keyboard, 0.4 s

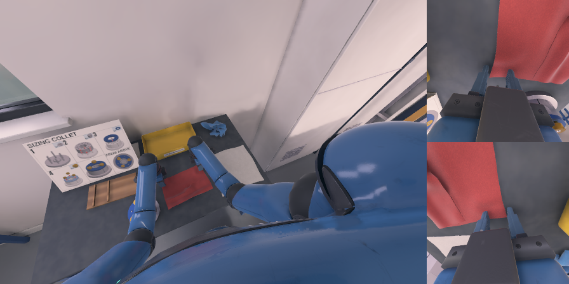R -85 832 424, 1 100 -3, -45 3 90, 41. L -290 832 326, 1 100 -3, 39 -3 -92, 41. Base. Camera 848, 0 81 58, 100 0 0

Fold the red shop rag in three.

R> f3 x1 L> f2
